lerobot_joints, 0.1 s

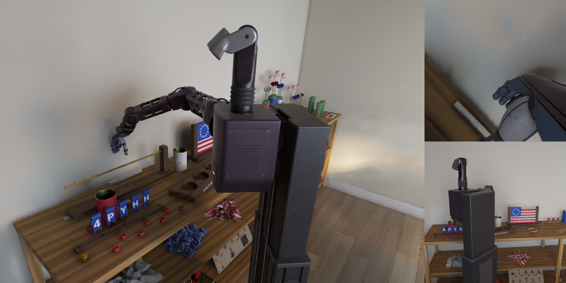R joints 100 72 -121 75 77 -46 49, 512 -500 172, -7 12 -99, 81 -58 -12, 62, tips 12 2 105, 18 77 105, 3 77 105, -10 77 102, -23 78 90. Torso joints 769. Base. Camera 203 702 701, -10 -92 -37, -100 9 3
{"j1.pos": 99.7, "j2.pos": 71.9, "j3.pos": -120.6, "j4.pos": 75.2, "j5.pos": 77.2, "j6.pos": -46.0, "j7.pos": 49.4, "grip.pos": 78, "thumb_x.pos": 12.4, "thumb_y.pos": 2.1, "thumb_z.pos": 104.7, "index_x.pos": 17.6, "index_y.pos": 77.0, "index_z.pos": 105.5, "middle_x.pos": 3.1, "middle_y.pos": 77.3, "middle_z.pos": 105.1, "ring_x.pos": -10.5, "ring_y.pos": 77.3, "ring_z.pos": 102.3, "little_x.pos": -23.0, "little_y.pos": 78.3, "little_z.pos": 90.5, "t1.pos": 769.0, "forward.pos": 0.0, "left.pos": 0.0, "turn_left.pos": 0.0}

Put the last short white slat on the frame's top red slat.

{"j1.pos": 90.8, "j2.pos": 69.5, "j3.pos": -120.9, "j4.pos": 68.1, "j5.pos": 78.8, "j6.pos": -38.1, "j7.pos": 51.3, "grip.pos": 77, "thumb_x.pos": 12.4, "thumb_y.pos": 2.1, "thumb_z.pos": 104.8, "index_x.pos": 17.5, "index_y.pos": 77.2, "index_z.pos": 106.0, "middle_x.pos": 3.1, "middle_y.pos": 77.3, "middle_z.pos": 105.1, "ring_x.pos": -10.0, "ring_y.pos": 77.3, "ring_z.pos": 101.9, "little_x.pos": -23.0, "little_y.pos": 78.5, "little_z.pos": 90.5, "t1.pos": 769.0, "forward.pos": -0.1, "left.pos": 0.0, "turn_left.pos": 0.0}
